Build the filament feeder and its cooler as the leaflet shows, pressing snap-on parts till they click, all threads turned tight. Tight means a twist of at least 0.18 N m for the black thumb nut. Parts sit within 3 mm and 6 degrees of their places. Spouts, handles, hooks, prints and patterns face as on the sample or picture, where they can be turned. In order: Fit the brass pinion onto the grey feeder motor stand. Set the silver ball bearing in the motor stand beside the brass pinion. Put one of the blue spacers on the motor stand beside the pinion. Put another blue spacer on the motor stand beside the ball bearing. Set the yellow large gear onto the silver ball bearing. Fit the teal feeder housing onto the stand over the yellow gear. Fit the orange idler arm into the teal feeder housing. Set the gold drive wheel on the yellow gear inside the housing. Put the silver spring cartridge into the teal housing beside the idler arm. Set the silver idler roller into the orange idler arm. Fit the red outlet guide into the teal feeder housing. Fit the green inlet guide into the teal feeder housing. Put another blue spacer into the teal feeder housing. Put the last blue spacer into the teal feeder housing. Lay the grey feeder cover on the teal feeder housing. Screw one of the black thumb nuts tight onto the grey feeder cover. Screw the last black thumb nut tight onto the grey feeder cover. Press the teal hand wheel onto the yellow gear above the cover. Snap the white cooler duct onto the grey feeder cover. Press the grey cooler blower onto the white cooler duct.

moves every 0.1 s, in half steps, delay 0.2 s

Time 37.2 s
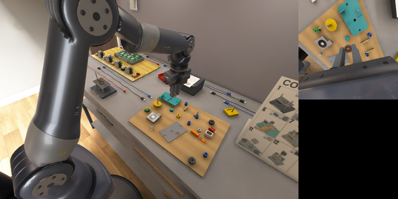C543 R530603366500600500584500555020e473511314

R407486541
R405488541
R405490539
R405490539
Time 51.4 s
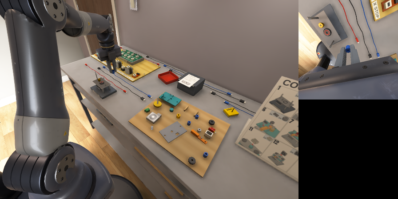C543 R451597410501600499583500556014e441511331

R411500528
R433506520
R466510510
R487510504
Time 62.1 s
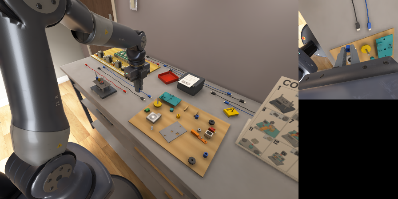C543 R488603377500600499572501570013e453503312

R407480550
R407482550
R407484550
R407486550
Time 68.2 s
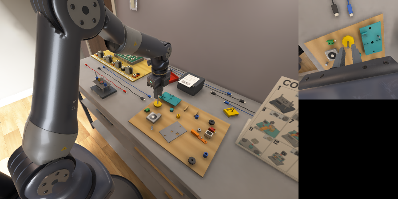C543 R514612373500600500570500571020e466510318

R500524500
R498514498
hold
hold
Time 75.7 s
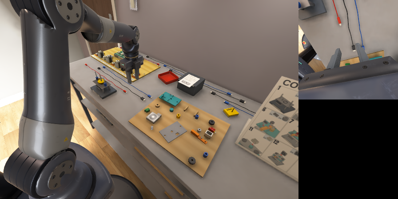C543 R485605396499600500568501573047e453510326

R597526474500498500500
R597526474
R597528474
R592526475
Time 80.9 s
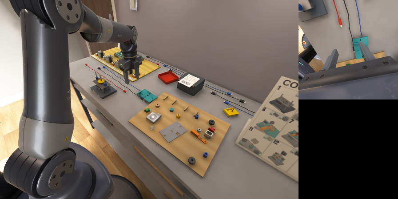C543 R480605398500600499568501573065e453510327

R548532483500504500500
R561542479500506500500
R568548476502506502500
R565546478502506502500
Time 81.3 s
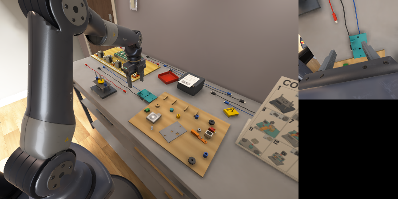C543 R487610396500600499570501572074e456511328

R557540480500506500500
R539526485
R520512490500502498500
R509504496
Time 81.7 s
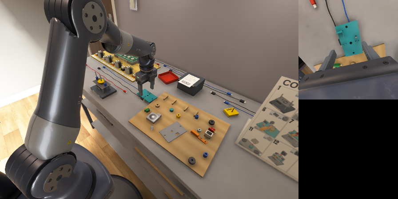C543 R501620391498600499573502568074e464516330

hold
hold
hold
R498514498
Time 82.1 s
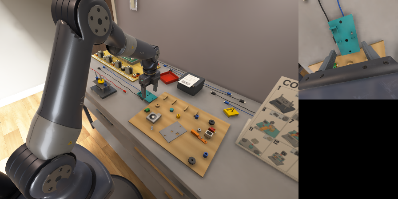C543 R504622390499600499574501568074e466517330

R498528498
R498530500
R500524500
R500514498
hold
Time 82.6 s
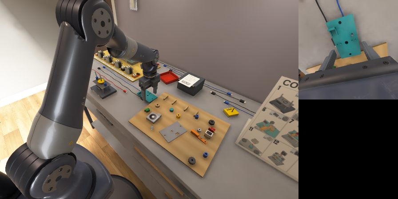C543 R503627390499600499574501568074e467518332

hold
R498498498502500500478
hold
hold
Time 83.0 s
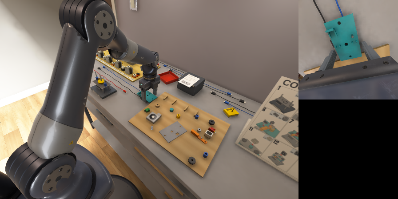C543 R504629390499600499574501568074e467519333

hold
R500498498
hold
R500496498
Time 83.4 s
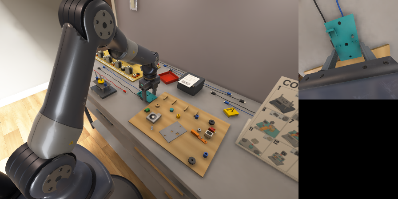C543 R503629390499600500574501568063e467519333

R496486499
R487474502
R464456507
R441442513
R424438516
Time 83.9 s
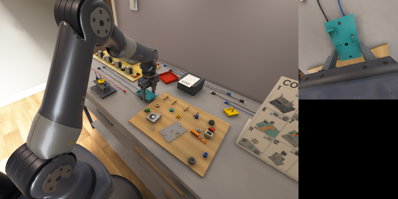C543 R501625391499600500574501568063e466518332

R413440518500498500500
R406442521
R406444521500498502500
R404446521
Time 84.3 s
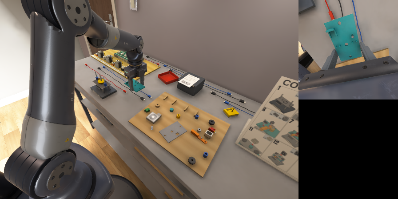C543 R484612395500600500573500568063e456512328

R404450521500498502500
R404450522
R404452522500498500500
R402456522
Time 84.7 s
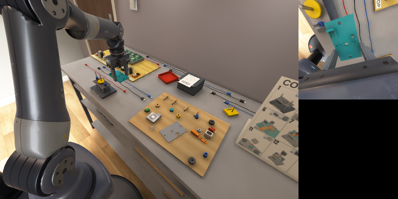C543 R463600401499600499572501569063e446508325

R406468521500498502500
R423498518
R447528512
R473536505
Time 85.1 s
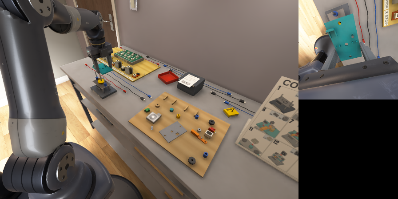C543 R442592406499600499571501570063e438507325

R492528499
R500512498502500500500
R502502498
hold
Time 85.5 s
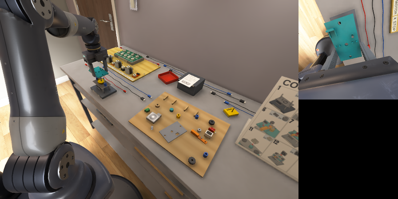C543 R437599407499600499571502570063e436509329

hold
hold
hold
R503498496
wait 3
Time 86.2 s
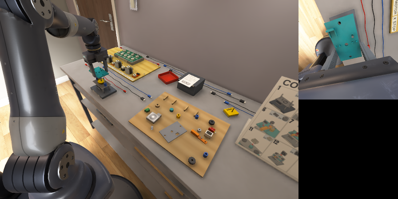C543 R437599407499600499571501570063e436509329

R500506498500498500500
R500512498502498500500
R500512498
R500508498
R500516498
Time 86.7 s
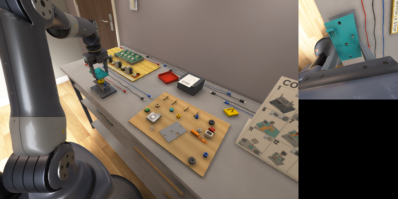C543 R437601407499600500571501571063e436509329

R500526498
R500534498
R500538498
R500530498
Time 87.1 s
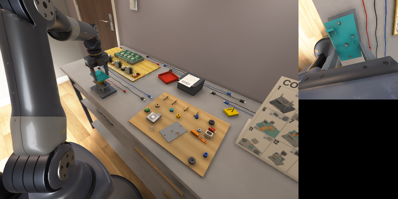C543 R437606407499600500571501571063e436510330

R500518498
hold
hold
R501500496500500500510
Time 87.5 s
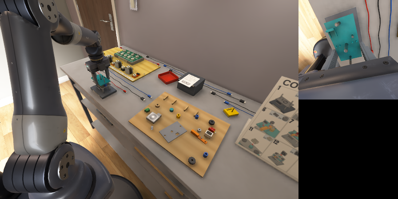C543 R437612407499600500571501571063e436512333

R501500496500500500506
hold
R502498498
R502496498
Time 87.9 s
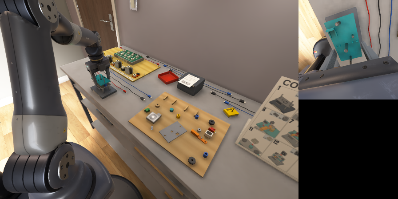C543 R437612407499600500571501571069e436512333

R500486498
R505476495
R530472479
R558476460
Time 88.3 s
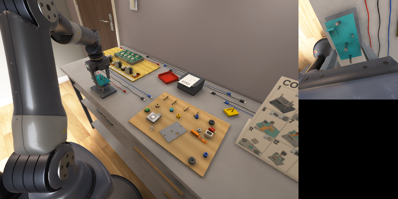C543 R437610407499600500571501571069e436512332

R580488444500502500500
R589498438
R591504438500502500500
R591506438500502500460
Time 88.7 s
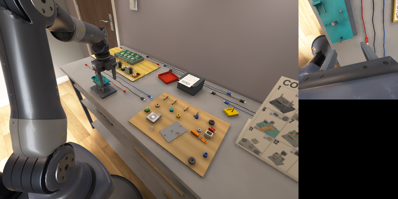C543 R450607398499600500571501570069e440507325

R591506438500502500460
R593508438500502498460
R593510438498502498464
R591510438498502500500
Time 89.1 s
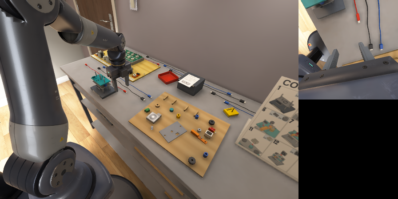C543 R470608384498600501572501569054e447504317

R591510438500504500500
R589512438
R589512438
R589512438498502498500
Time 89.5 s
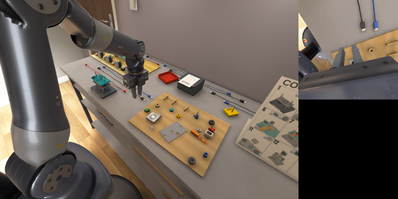C543 R490610371498600501574501568022e453503312

R591512438
R591512440500502498500
R591512438
R591512438498502500500
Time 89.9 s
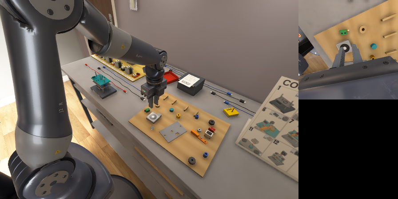C543 R510613357499600500574501567022e461504309

R591512440498504500500
R591512440
R589512440
R587512439500502498500
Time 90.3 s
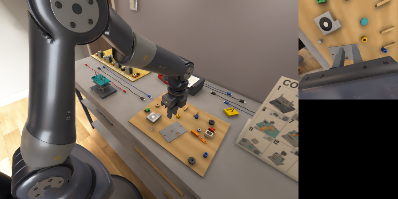C543 R530616343498600500576501565022e472507306

R575512447
R561510459
R547506468
R535504474498502500500
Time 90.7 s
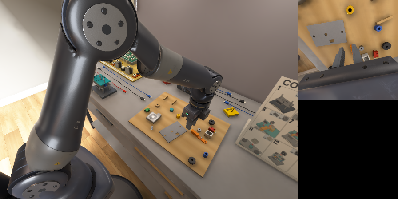C543 R547619331499600501576501565022e483512303

R519502485
hold
R498498500500500498500
hold
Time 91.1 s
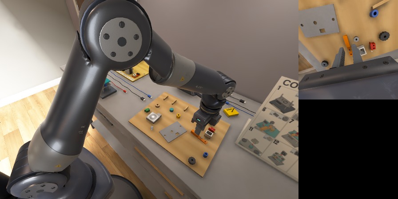C543 R554620327498600500577501564022e488515302

hold
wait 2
R498498502
hold
hold
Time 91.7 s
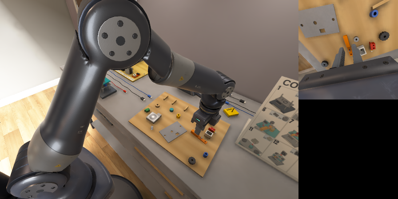C543 R554620327499600500577501564022e488515302

R498500500
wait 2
R496514499
R496530499
R496532499
R498524500
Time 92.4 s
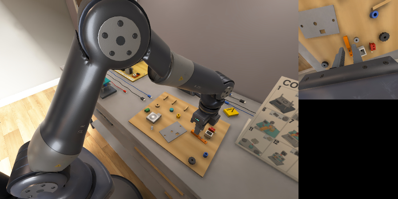C543 R553621327499600500577501564022e488515302

R498514500
hold
hold
hold
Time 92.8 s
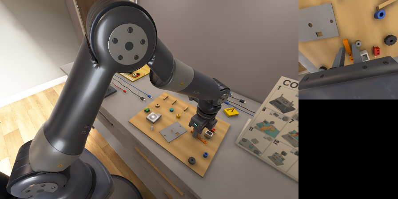C543 R553627327499600500577501564022e490517303

R500498498500500500478
hold
hold
hold
hold
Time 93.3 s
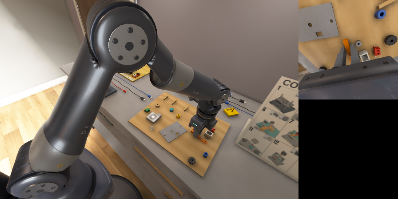C543 R553627327499600500577501564012e490517303

hold
R498492500
R498480500
R482468511500494500500
R456458528500484500500
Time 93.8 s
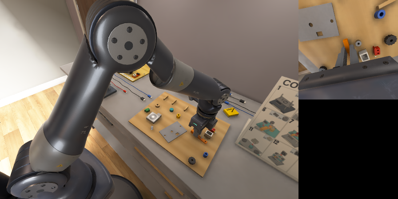C543 R553626327499600500577501564011e490517303

R431454542500474500500
R415458549500468500500
R410464554500466500500
R410468556500466502500
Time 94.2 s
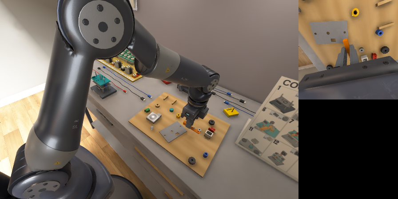C543 R542617334500600500567501574011e481511303

R410470556500466502500
R412472557502466500500
R408472556502466500500
R410474554500466502500
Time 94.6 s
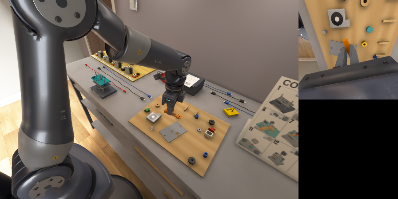C543 R523610347500600499545501589011e468505305

R410474556500466502500
R410474558500466502500
R410474558502466500500
R410474556502466500500
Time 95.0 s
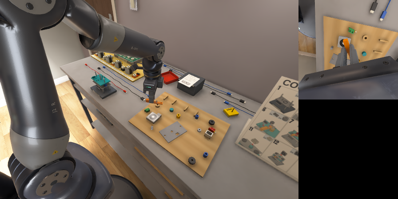C543 R503605360500600499521501598011e457502305

R410476554500466502500
R410476556500466502500
R408478558502464502500
R410478556502464502500
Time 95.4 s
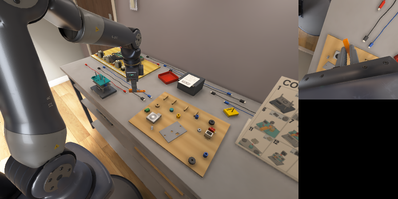C543 R483599373500600499494501600011e449501306

R410478556502466500500
R410478556500466500500
R408478558500466502500
R410480556500466502500
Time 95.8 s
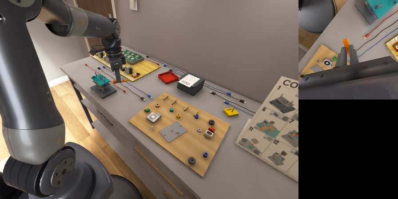C543 R463594386500600499468501595011e444501310

R410482556502466500500
R410486556502466500500
R412492555500466502500
R412502555500466502500
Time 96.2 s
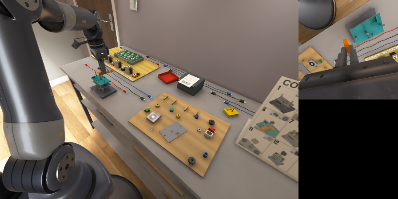C543 R443590399501600499444501583011e438504318

R431526542502474502500
R468556518502488500500
R495562503
R502544498
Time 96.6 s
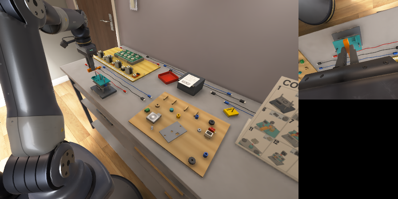C543 R426594410500600499427501569011e432509328

R503522496500500500500
hold
hold
hold
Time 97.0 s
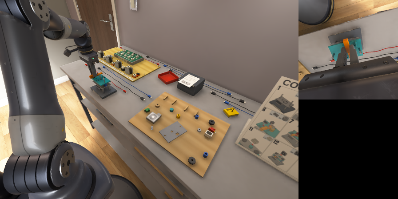C543 R426603410500600499427501569011e431511332

hold
hold
R503498496
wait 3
R502504498
R504510499500500502500
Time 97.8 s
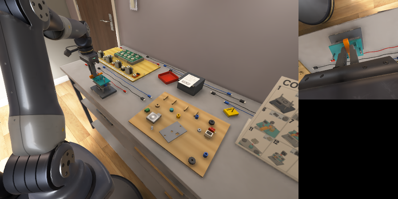C543 R427603409500600499427501569011e432511331

R504510499
R502506498
R500506498
R500508498
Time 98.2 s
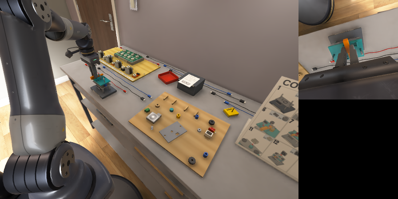C543 R427605409499600499427501569011e432512332

R500508498
R500508498
R500510498
R500508498
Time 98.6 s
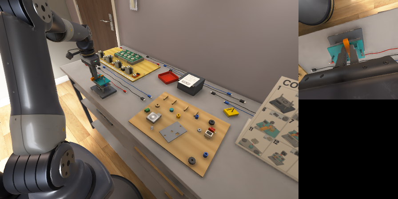C543 R427607409499600499427501569011e432512333

R500504498
hold
hold
R502500498500500500510
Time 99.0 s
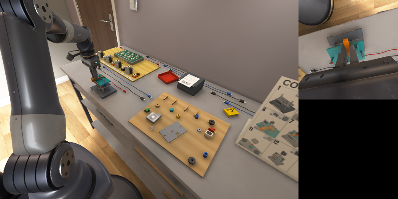C543 R427608409500600499427500569011e432513334

R502500498500500500506
hold
hold
R501492496
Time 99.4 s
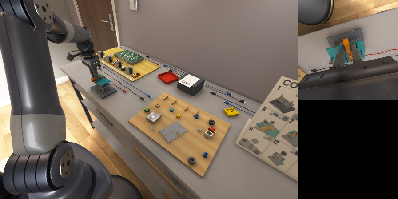C543 R427608410500600499427501569017e432513334

R501482496
R500460498
R503434496
R525440484500506500500
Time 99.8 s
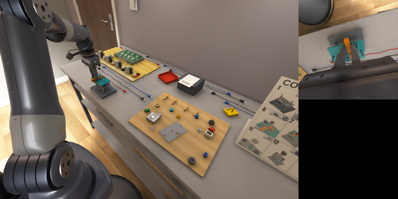C543 R427606409500600499427501569017e432512333

R563470469500516500500
R587496458500520500500
R594508453500522500500
R594514453500522500500
